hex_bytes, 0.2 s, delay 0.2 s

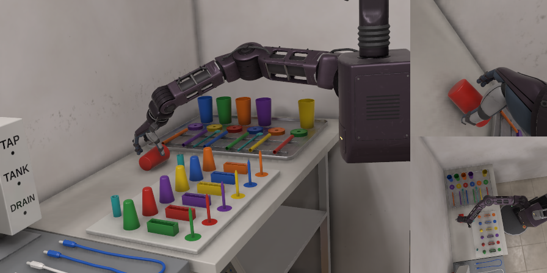R -213 504 1557, 12 97 22, -88 0 48, 70, tips 13 -2 104, 20 81 106, 6 81 105, -8 34 55, -18 33 50. Base. Camera 555, -3 29 96, 100 9 0

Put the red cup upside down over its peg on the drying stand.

8497FD7E68086597FF203800800800800800800800800800800800800800800800800800800
